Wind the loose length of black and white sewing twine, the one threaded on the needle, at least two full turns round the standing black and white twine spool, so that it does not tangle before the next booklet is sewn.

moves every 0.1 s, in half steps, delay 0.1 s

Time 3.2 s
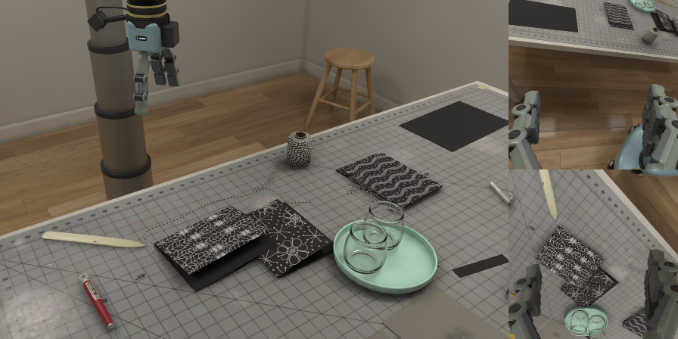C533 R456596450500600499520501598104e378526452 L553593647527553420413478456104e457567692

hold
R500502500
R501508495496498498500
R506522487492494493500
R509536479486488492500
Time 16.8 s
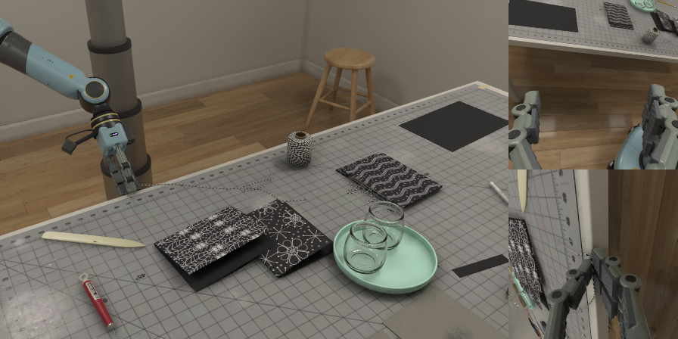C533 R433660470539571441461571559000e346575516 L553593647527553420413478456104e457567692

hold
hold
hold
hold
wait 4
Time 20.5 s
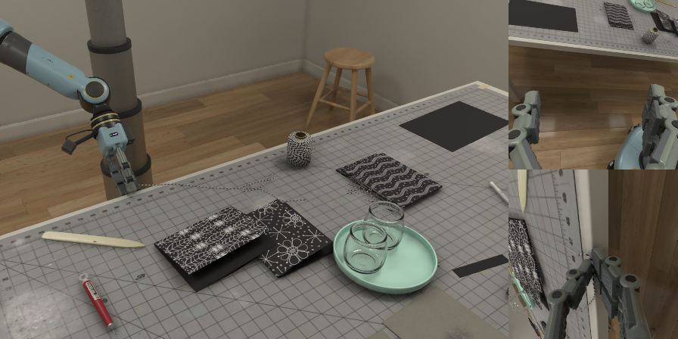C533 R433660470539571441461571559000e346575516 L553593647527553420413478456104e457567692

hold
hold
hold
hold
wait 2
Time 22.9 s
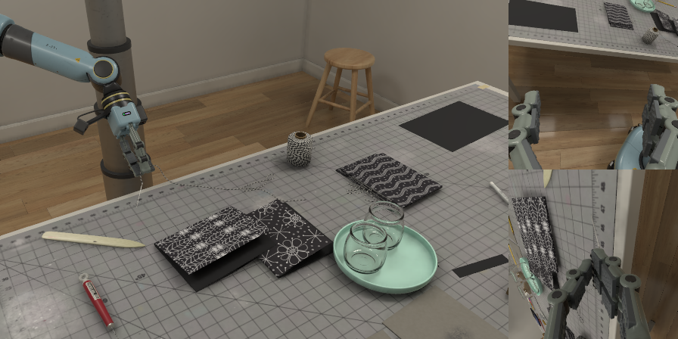C533 R444647472541571443459571557000e347575514 L553593647527553420413478456104e457567692

R603470510500494500500
R604476509500494500500
R604480509500494500500
R604482509499494498500
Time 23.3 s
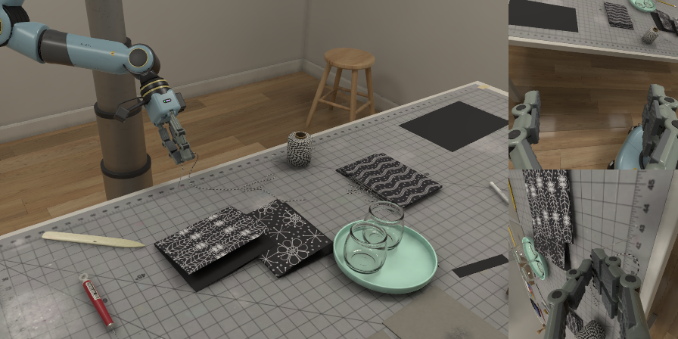C533 R467641474543571444456571555000e363584517 L553593647527553420413478456104e457567692

R604486509499494498500
R604490509
R606492508500496500500
R606492508
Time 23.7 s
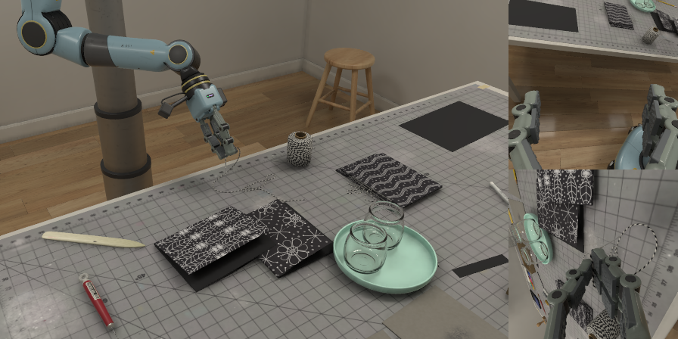C533 R490639476545570446454571554000e384589522 L553593647527553420413478456104e457568692

R606492508502498499500
R602496506502498499500
R584498502
R559498498
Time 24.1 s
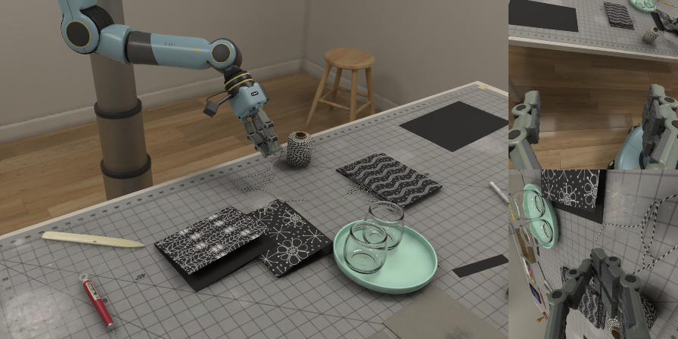C533 R513638477546571447453571553000e407588524 L553593647527553420413478456104e457567692

R530498499
hold
hold
hold
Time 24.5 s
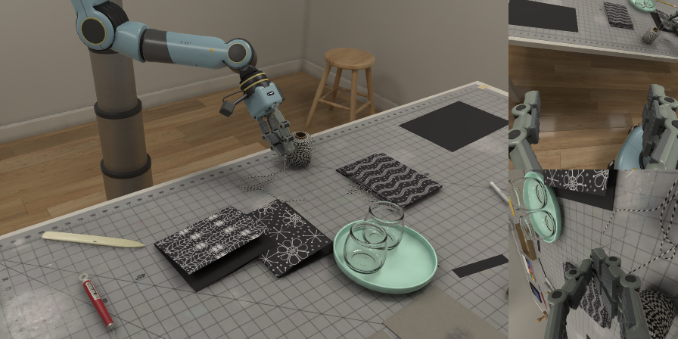C533 R519637477546571447453571553000e416586524 L553593647527553420413478456104e457567692

hold
hold
hold
hold
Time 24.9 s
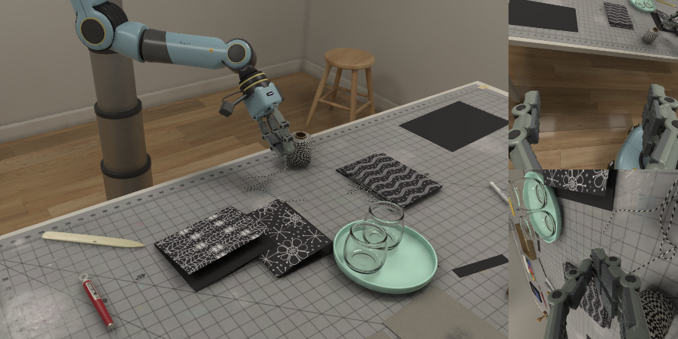C533 R519638477547571447453571553000e415586524 L553593647527553420413478456104e457567692

hold
hold
hold
R523500496500492500500
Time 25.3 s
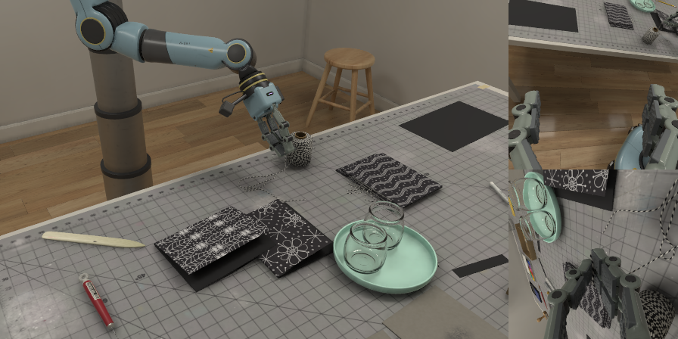C533 R519638477547571447453571553000e415586524 L553593647527553420413478456104e457567692

R549500493500482500500
R579500501500472500500
R599502515500466500500
R601500539500464500500
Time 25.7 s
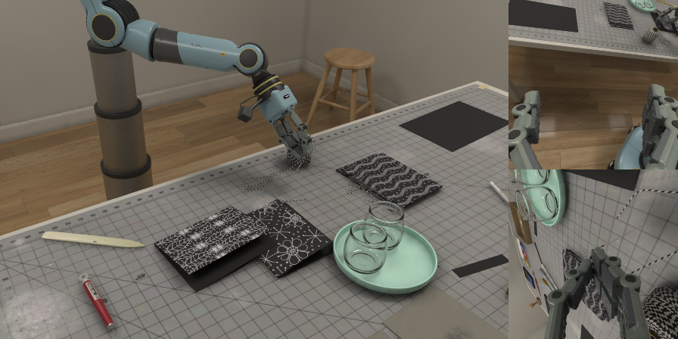C533 R532638476554571454446571545000e423583521 L553593647527553420413478456104e457567692

R589498562500464500500
R569498585500462500500
R550500598502462499500
R522502607502462499500
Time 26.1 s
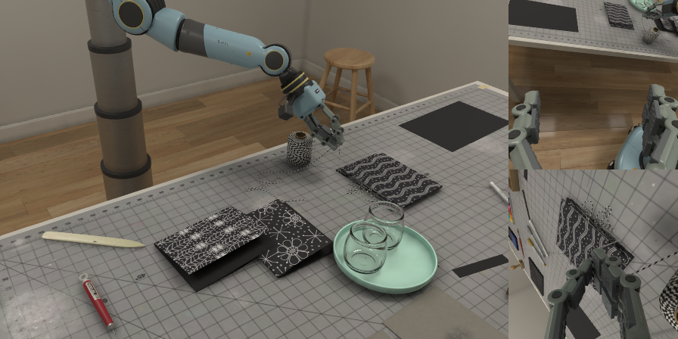C533 R549639491564571470435570529000e437576523 L553594647527553420413478456104e457567692

R494502607500462500500
R465506596500464500500
R445508585501468497500
R426510563501476497500
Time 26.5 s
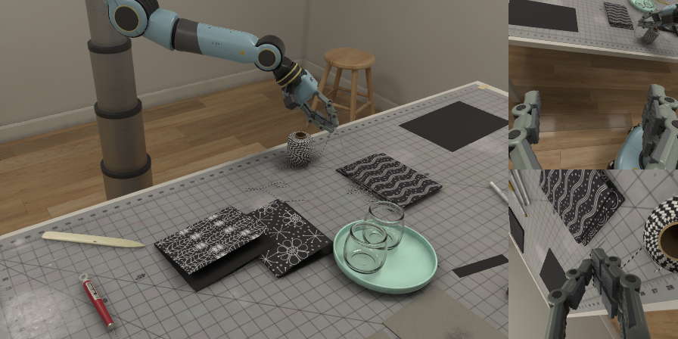C533 R547640512569571488430570511000e433580531 L553594647527553420413478456104e457567692

R417510545501482497500
R414510524
R413510506
R416506486501502502500
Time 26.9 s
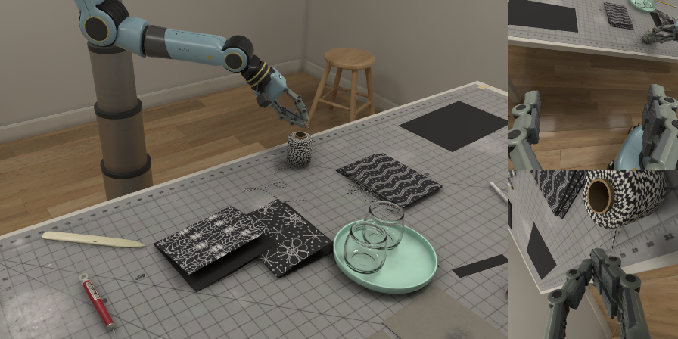C533 R529641520571570495430571504000e414587536 L553593647527553420413478456104e458567692

R420502470501508502500
R427500454500512500500
R430502443500516500500
R432500433501516502500
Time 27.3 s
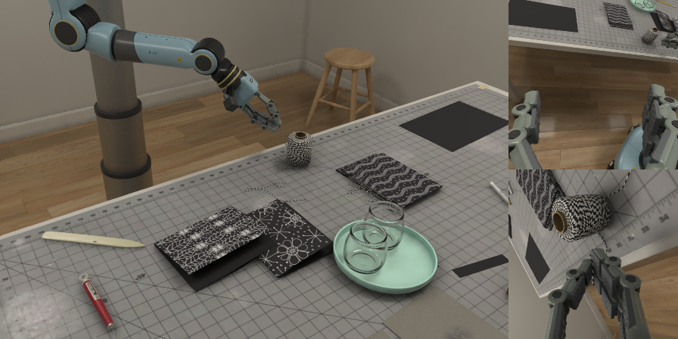C533 R513642513570571491430571509000e397590534 L553593647527553419413478457104e458567692

R430498427501516502500
R429498421501514502500
R427498417499514503500
R427496417499516503500
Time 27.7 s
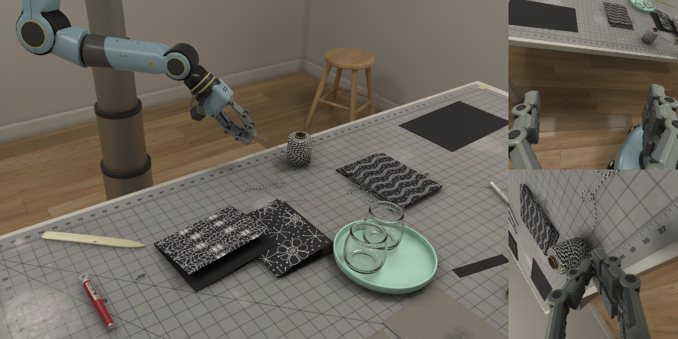C533 R497641496568572483431570517000e383589523 L553593647527553420413478456104e458567692

R429496416500516500500
R430496414501516502500
R430496414499518503500
R431494413499518503500
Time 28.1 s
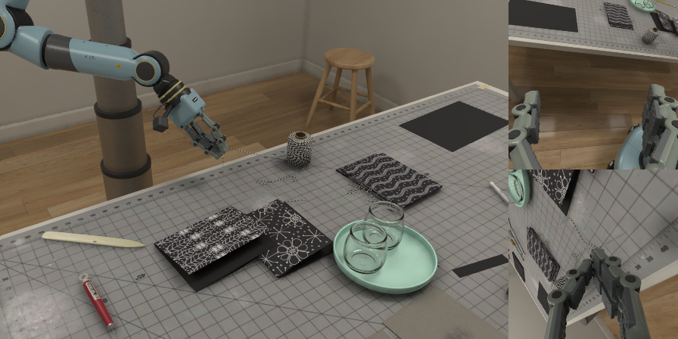C533 R481640478564573476432569526000e369583506 L553593647527553420413478456104e458567692

R431496413502516503500
R434496413502516503500
R434496413500516504500
R437494418500514504500
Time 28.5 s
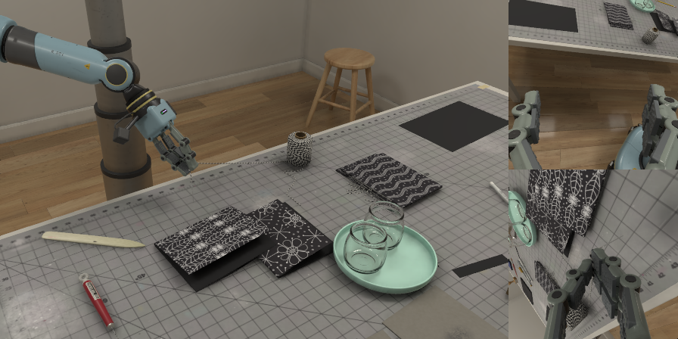C533 R467639459560574469435567535000e360570488 L553593647527553420413478456104e458567692

R445494428500510504500
R461496448501508502500
R477498467501506502500
R488500484
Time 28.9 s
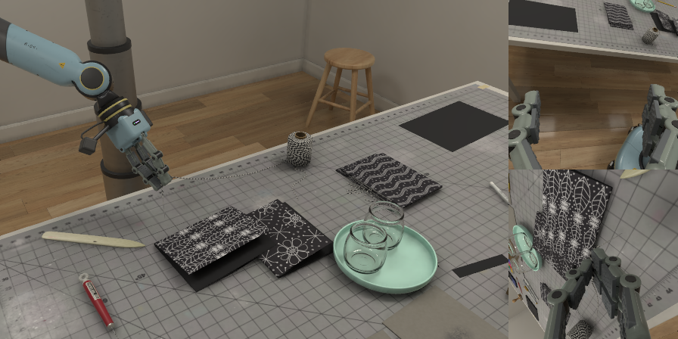C533 R456638445556576466436565540000e356556475 L553593647527553420413478456104e458567692

hold
hold
hold
hold
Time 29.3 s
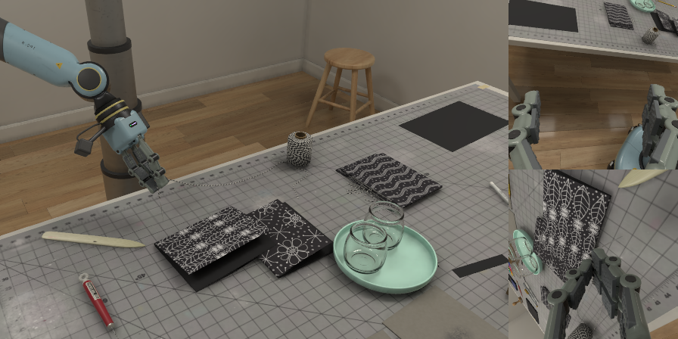C533 R455638444555576465436565541000e356555474 L553593647527553420413478456104e458567692

hold
hold
hold
hold
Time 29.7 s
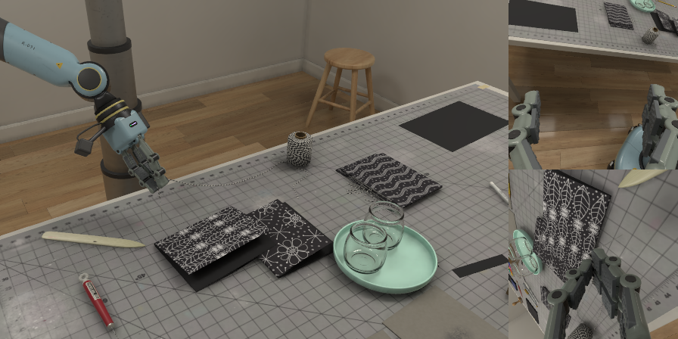C533 R455638444555576465436565541000e356555474 L553593647527553420413478456104e457567692

R521486500499498498500
R545468497499496498500
R565444502499494498500
R577428509498492497500
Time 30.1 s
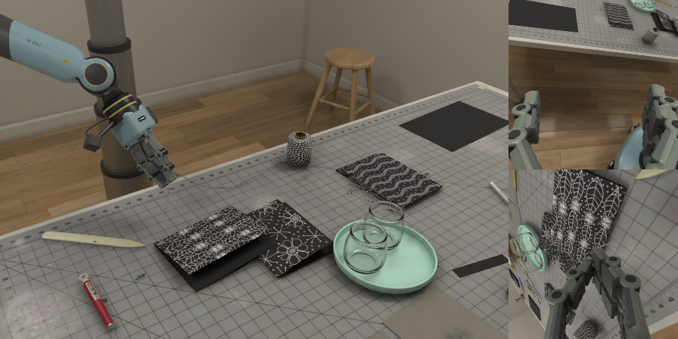C533 R462634443556575466436566539000e358555473 L553593647527553420413478456104e457567692

R580418514496490498500
R579416517498488497500
R581418520498486497500
R585422523498486497500
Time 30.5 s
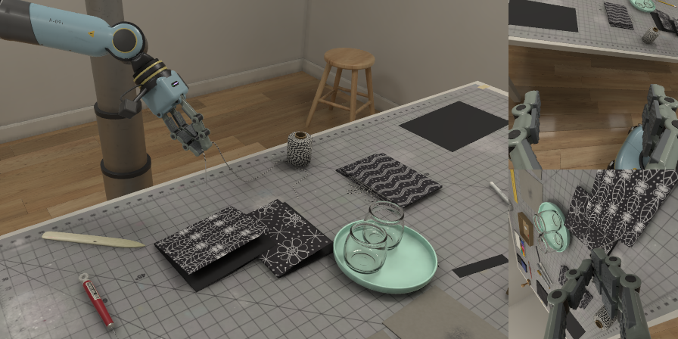C533 R479616446561573469434568533000e366555469 L553593647527553420413478456104e457567692

R590428524498486497500
R595436524498486497500
R601448523499486498500
R605458523499486498500
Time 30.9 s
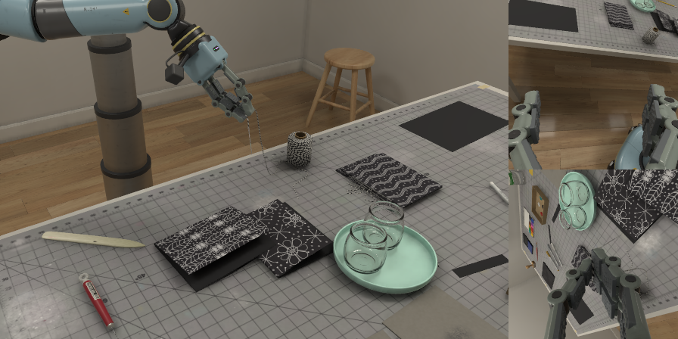C533 R500601451565572475432569525000e381563472 L553593647527553420413478456104e457568692

R610466527501486497500
R608472532500486496500
R606480540498486497500
R601484551499486498500
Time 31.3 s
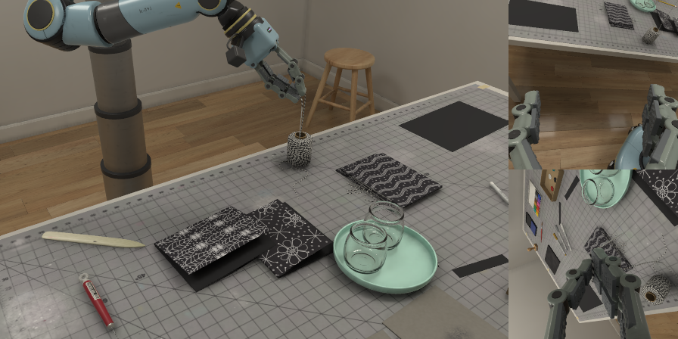C533 R524595458568571483431570518000e406572483 L553593647527553420413478456104e457568692

R592488565499486498500
R582492575499486498500
R570498586499486498500
R560504597499486498500
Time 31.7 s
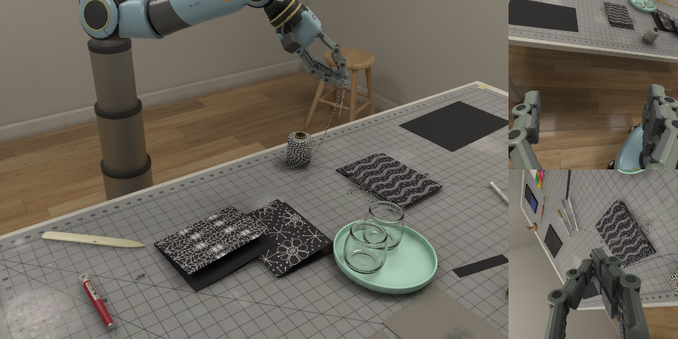C533 R544593473570571491430570509000e428573497 L553594647527553420413478456104e457568692

R550514603499484498500
R540520606499484498500
R521524608500484500500
R499526611502484499500
